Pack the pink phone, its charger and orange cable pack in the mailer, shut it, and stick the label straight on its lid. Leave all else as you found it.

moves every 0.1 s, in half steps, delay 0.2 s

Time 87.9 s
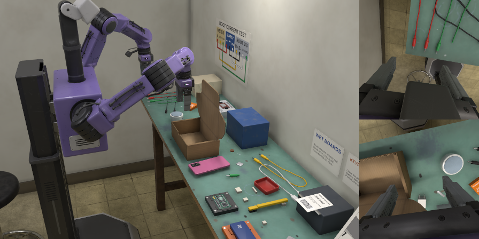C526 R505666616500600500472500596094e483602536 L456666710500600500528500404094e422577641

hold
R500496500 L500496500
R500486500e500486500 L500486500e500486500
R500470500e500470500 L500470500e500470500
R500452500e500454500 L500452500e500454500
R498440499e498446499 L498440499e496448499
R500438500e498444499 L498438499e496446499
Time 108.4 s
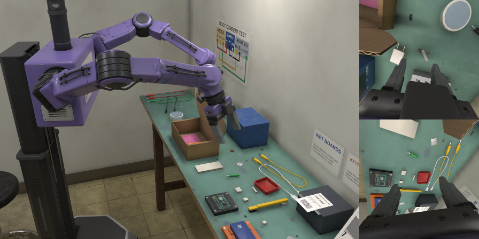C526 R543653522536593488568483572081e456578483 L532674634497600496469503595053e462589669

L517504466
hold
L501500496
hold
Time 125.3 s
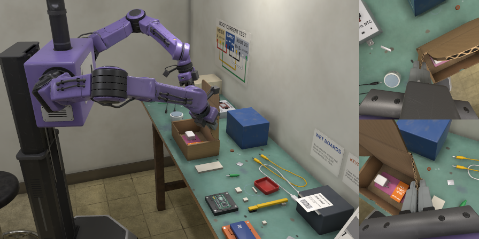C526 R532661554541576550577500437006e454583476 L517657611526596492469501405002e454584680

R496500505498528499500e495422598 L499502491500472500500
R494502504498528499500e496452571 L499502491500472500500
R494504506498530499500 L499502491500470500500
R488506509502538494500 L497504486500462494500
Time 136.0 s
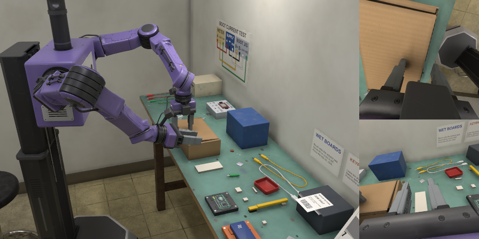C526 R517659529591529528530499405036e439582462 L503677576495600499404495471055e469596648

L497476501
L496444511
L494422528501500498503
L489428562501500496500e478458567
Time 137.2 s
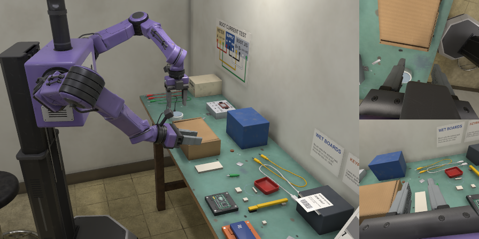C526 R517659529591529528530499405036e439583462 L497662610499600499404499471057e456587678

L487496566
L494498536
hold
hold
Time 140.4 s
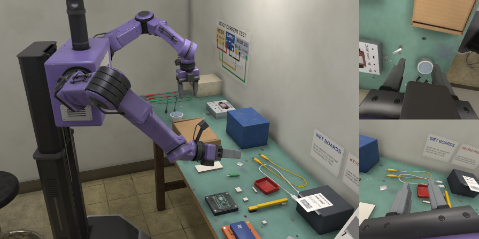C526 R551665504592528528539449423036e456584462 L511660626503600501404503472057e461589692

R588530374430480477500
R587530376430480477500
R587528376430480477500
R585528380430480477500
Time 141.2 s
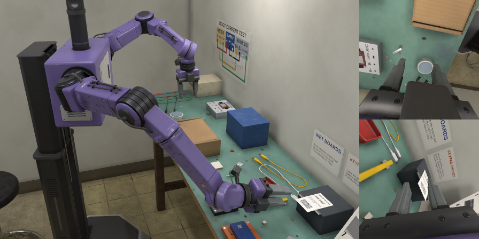C526 R580675463592526529529404495036e471601471 L511660626503600501404503472057e461589692

hold
R501500496498500499500
hold
hold
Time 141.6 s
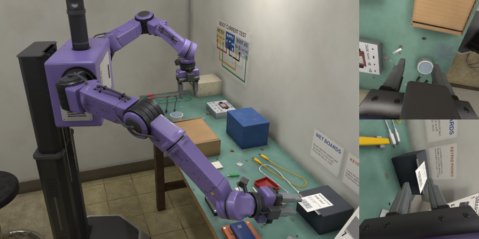C526 R584676458592526529525404508036e475611474 L511660626503600501404503472057e461589692

R511502504500502500500
R523504506500504500500
R533506510
R535506510
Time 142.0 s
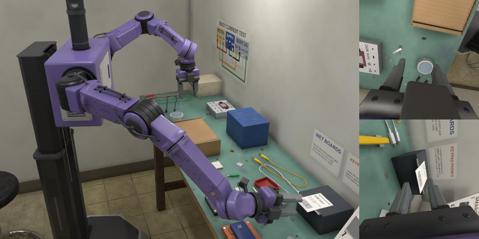C526 R585676458592526529525404508036e475612475 L511660626503600501404503472057e461589692

R526504509
hold
R504500501
hold
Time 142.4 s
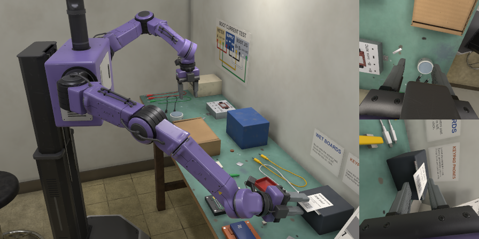C526 R591677460592527528525404508036e477618479 L511660626503600501404503472057e461589692

R500500500501500498464
hold
hold
hold
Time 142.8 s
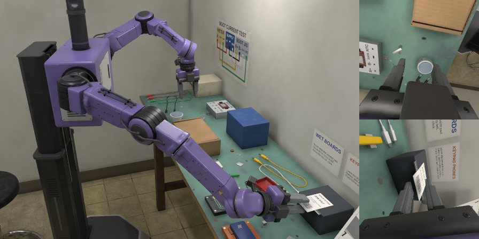C526 R591677460592526528525403508012e477619479 L511660626503600501404503472057e461589692

R501502498499500502500
R496490499499500504500
R492474497497500508500
R487452495497500509500
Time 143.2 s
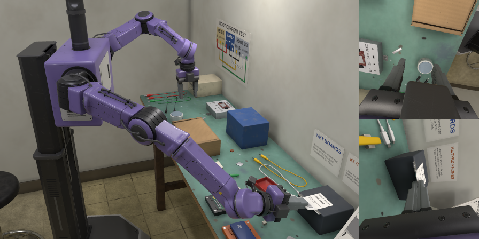C526 R591676460592526528525403508000e477619479 L511660626503600501404503471057e461589692

R480438495498500512500
R482438498499500510500
R486450497499500510500
R492470497498500506500
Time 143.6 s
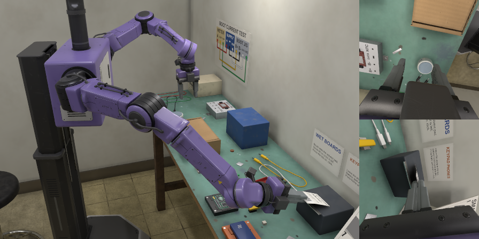C526 R588667459591532527530405509000e476604477 L511660626503600501404503472057e462589692

hold
hold
R500500500
hold
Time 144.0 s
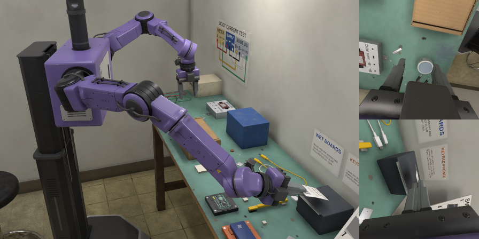C526 R587663458590534527533406510000e475599476 L511660626503600501404503472057e462589692

R499500504 L497500501
R490500516e491484490 L487496512
R480500533e480466484 L472492526
R458500564e467446473 L448486551
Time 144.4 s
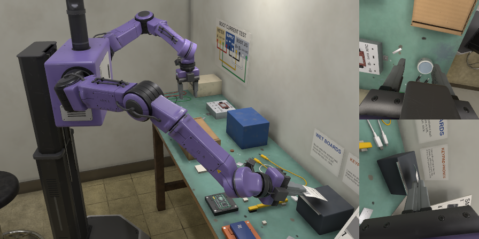C526 R587663459590534527533406510000e475599476 L511660626503600501404503472057e461589692

R440498597 L429482568
R425498622 L431482567
R419498632 L446486551
R418502634 L471494528
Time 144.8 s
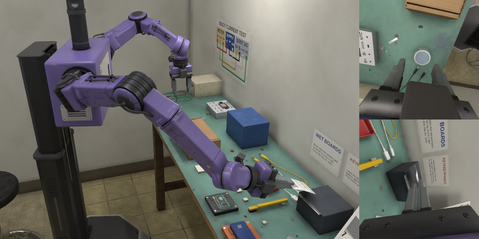C526 R580664470590534526532406510000e470591472 L502658635503600501404503471057e453590700

R419506630501498498500 L490498511
R419506630
R417506630
R417502632
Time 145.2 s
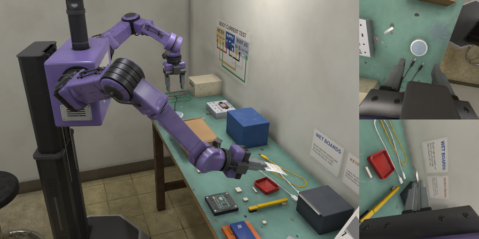C526 R565664494590533527532406510000e463581470 L497656640503600501404503472057e444593705

R417502630e524464557
R417504630e530472564
R418504628501500498500e535480568
R418504628
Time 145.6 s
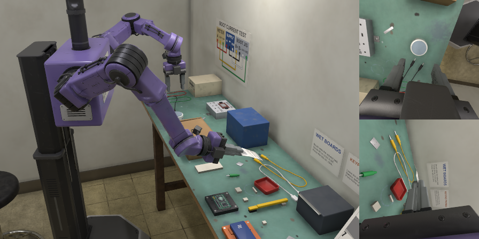C526 R550664517590533527531406510000e465574477 L497656640503600501404503471057e444593705

R417502630
R417504630
R417504630
R417504630
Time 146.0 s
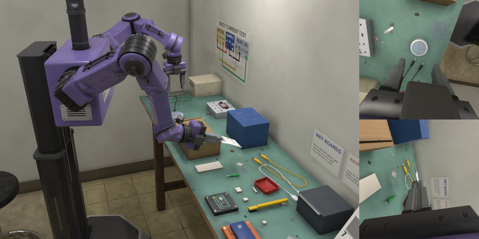C526 R534665542591532527531405509000e473571493 L497656640503600501404503472057e444593705

R419502630501500498500
R421502627
R423502619
R438502595
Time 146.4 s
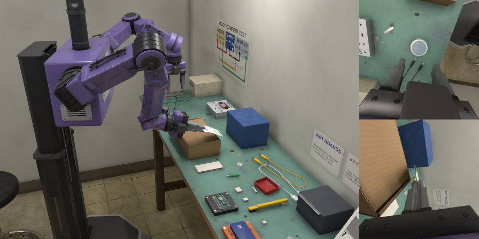C526 R521665562591532527530405509000e479573506 L497656640503600501404503472057e444593705

R457502565
R479500535
hold
hold
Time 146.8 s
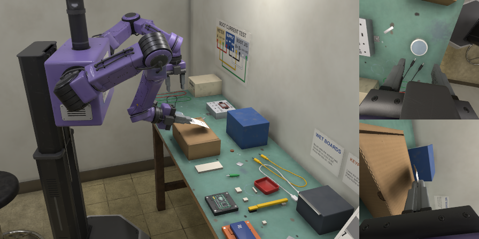C526 R511666578591531527530405509000e481577523 L497657640503600501404503472057e444593705

hold
hold
R496514499499500508500
R492526497495500520500
R492538497491500531500
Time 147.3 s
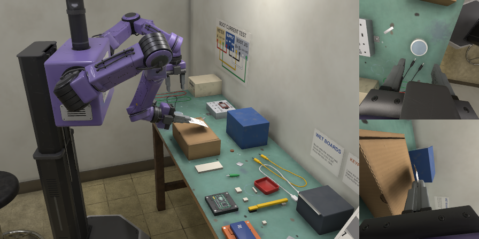C526 R511665579591531527530405509000e482578524 L497656640503600501404503472057e444593705

R493538495488500540500
R497536497486500546500
R496530499486500550500
R498522499489500543500
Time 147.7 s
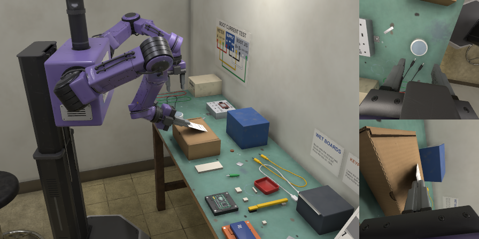C526 R509671579585546525544411513000e483579517 L497656640503600501404503472057e444593705

R497514501492500533513
hold
hold
hold
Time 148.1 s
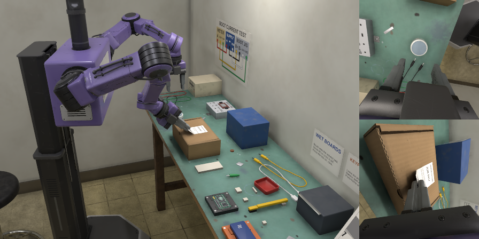C526 R509675578570568520566427519013e482580508 L497656640503600501404503472057e444593705

hold
hold
R498500499
R491498497499500502500
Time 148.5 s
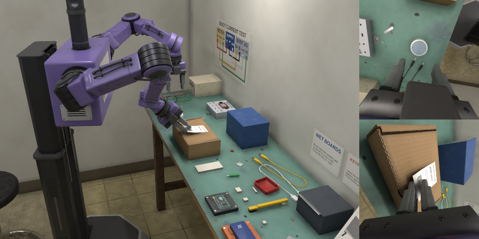C526 R509676579568571520568429520013e482580507 L497656640503600501404503471057e444593705

R479498494498500506500
R469496491496500511500 L498500499
R465496490496500516500
R473498492
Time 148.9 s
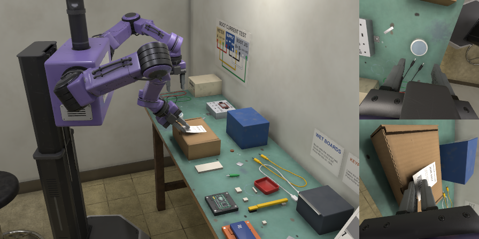C526 R506675578566573519570431520013e482579506 L497657640503600501404503472057e444593705

hold
R496500499499500502500
hold
R500500500
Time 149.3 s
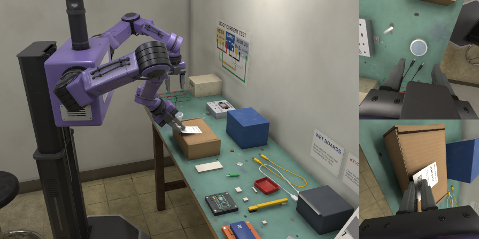C526 R503675577562576518573435521013e481578504 L496657640503600501404503472057e444593705

hold
R500500500 L501500498500500500495
R504494499501500490500 L507502486
R508484503506500477500 L518506468500500500487
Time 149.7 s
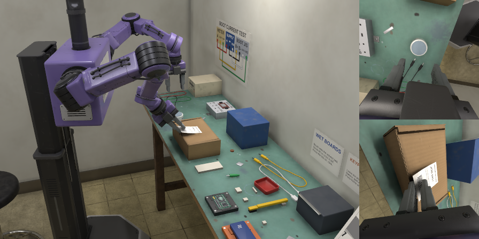C526 R503675577562576518573436521013e481578504 L497657640503600501404503472056e444593705

R516474504511500457500 L535512438
R521466506516500444487 L549518411500500500485e592476433
R523476506516500450500 L558522391e606482412
R521492507511500470500 L563524382500500500486
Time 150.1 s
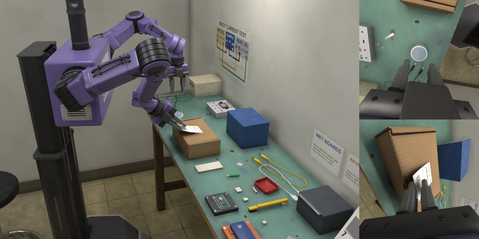C526 R505671577577561522558420517002e481577511 L502658631502600501404503471024e454589698

R515514505501500498500 L565524379
R508526501493500521500 L565524377498500499489e587502389
R503526499492500529500 L560526379e575514391
R500518500492500527500 L554530384e564522393
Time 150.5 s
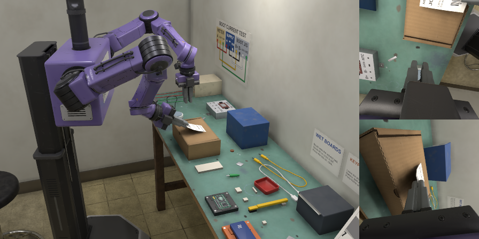C526 R508671578582552524550414515000e482578516 L512662613502600502404502471000e468587685

R499510502496498518500 L545534391e552524395
L536534398e541526402
L527530418
L518522438
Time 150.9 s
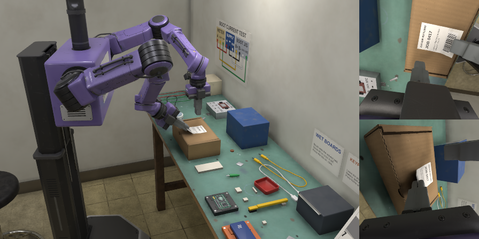C526 R508675578574564522561423518000e482579510 L521668593501600501404502471000e480590665

L510514467
L505506487
hold
L500500500
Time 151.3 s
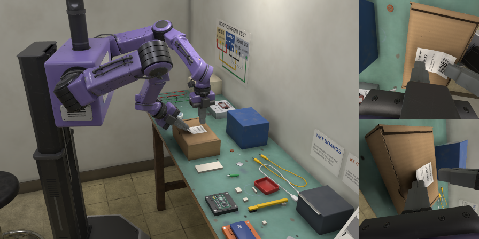C526 R508675578573564522562423518000e482579509 L524671583502600501404502471000e484593653

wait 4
L498500499
hold
hold
hold
L498510499
L496522499
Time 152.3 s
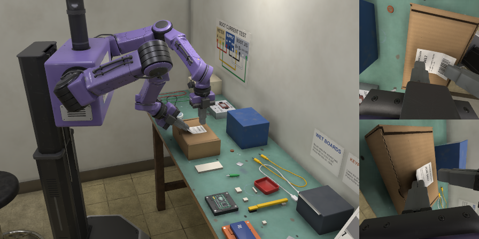C526 R508675578573564522562423518000e482579510 L524672583502600501404502471000e484593653

L494534498
L492538497
L494534498e504522499
R500500500500500500513 L496524499
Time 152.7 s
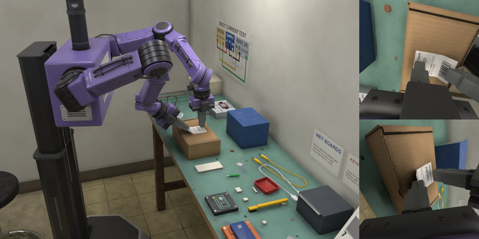C526 R508675578573564522562423518000e482579510 L523676583502600501404502471000e485594653

L500514500
R498498499
hold
hold
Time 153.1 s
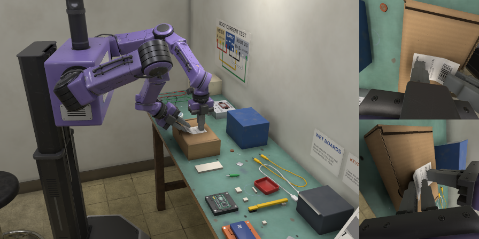C526 R508675578574564522562423518013e482579510 L523678582502600501404502471000e485597652

hold
R502502501
R491502497498500506500
R481502493498500512500
R476500491496500518500
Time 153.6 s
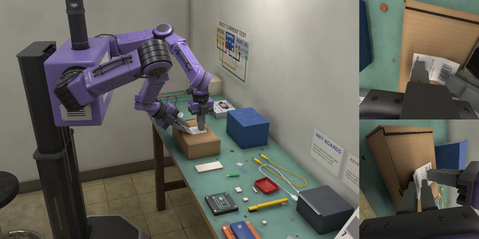C526 R508675578573564522562423518013e482579510 L523678582503600501404503471000e485597652

R477498487494500521500
R488496479493500521500
R505490463494500521505
R524482432492500527500
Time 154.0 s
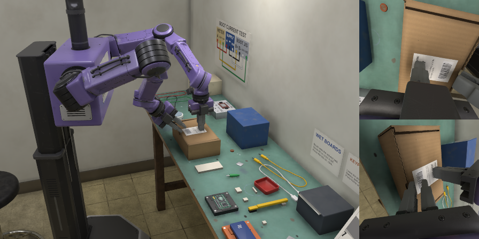C526 R503674576565573519570432521013e481577505 L523678582503600501404503471000e485597652

R536472405491500531528 L499508502
R549462386494500523500 L492498499
R558458379499500510524 L480490495
R563456376500500500500 L463488491
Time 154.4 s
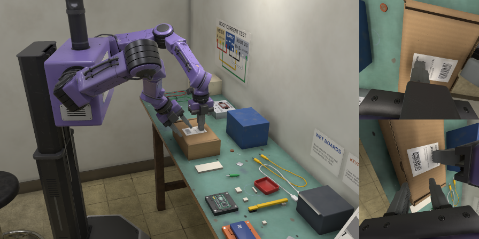C526 R509670561553583516580445524041e472573487 L523678582502600501404503471000e485597653

R563454376501500496521 L453494488
R563454378 L464508489
R562458386499500496508 L481518493
R551470410499500496500 L496516499
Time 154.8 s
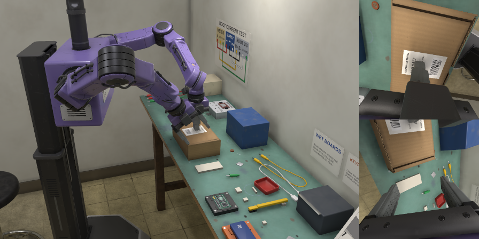C526 R518663542553583517580445524086e460572472 L517677581502600501404502471000e485594653

R537480439 L499508502
R518490466 L492496499e499500502
L482486496e497496508
L465486492
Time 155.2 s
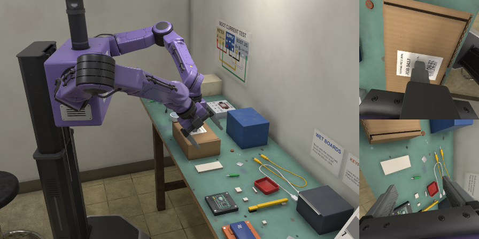C526 R527658528555582517578443524094e448574462 L515679580503600501404503471000e485594652

R500498500 L455494488
L461510490
L479518493
L494516498
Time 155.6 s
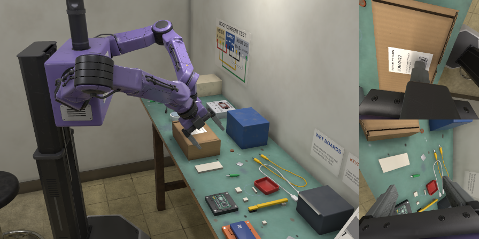C526 R527657527555582517579443524094e447574462 L509677579502600501404502471000e484593653

L500506500
L502490501
L501472503500500500510
L500440513500500500507e488470521
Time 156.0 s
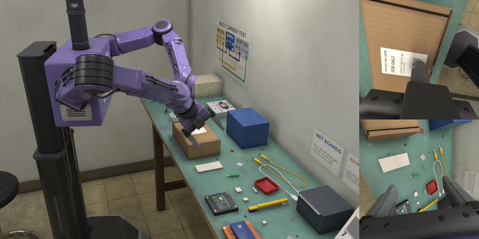C526 R527657526555582517579443524094e447574462 L508679578502600501404502471000e484593652

L496420528500500500516e481458536
L489424562e472460566
L483444594500500500525e462472595
L480462616
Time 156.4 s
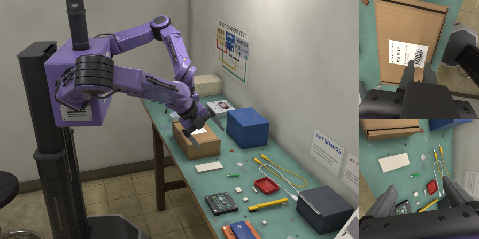C526 R527657526555582517579443524094e447574462 L508669581502600501404503471026e483588655

L481472625500500500521
L480474627e433494610
L478476626502500501519e427506608
L477476623e421514601
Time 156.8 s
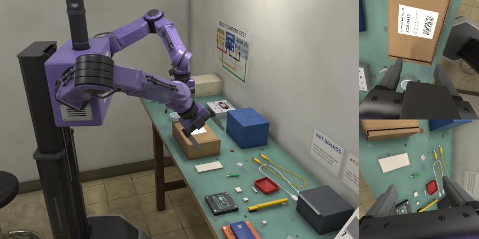C526 R527657527555582517579443524094e447574462 L504662600503600500404503471068e475584673

L479478618502500501507e419518590
L485484595
L489490566
L494494536
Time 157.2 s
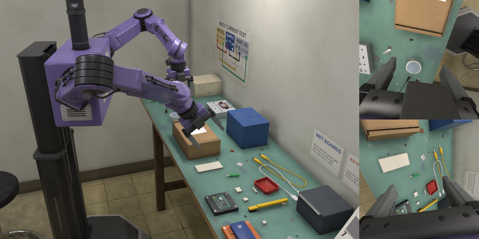C526 R527657527555582517579443524094e447574462 L501657621503600500404503471094e461586692

hold
hold
hold
hold
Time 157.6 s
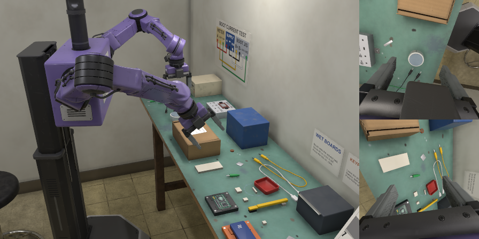C526 R527657526555582517579443524094e447574462 L500656628503600500404503471094e454587698

hold
hold
hold
hold
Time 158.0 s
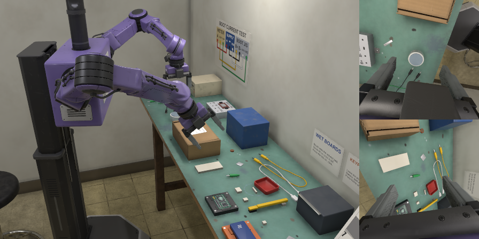C526 R527657527555582517579443524094e447574462 L500656628503600501404503471094e454587698

hold
hold
hold
hold
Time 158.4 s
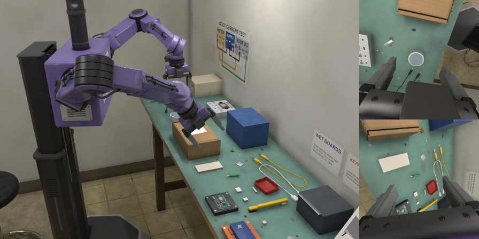C526 R527657526555582517579443524094e447574462 L500656628503600501404503471094e454587698

done
